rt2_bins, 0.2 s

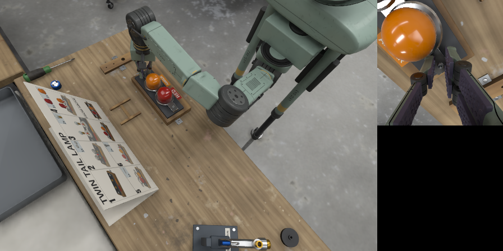R 570 -326 936, 0 0 -100, 75 -67 0, 14. Camera 917 151 1714, -37 -23 -90, -71 69 11

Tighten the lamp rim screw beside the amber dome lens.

0 128 129 128 128 128 147 255
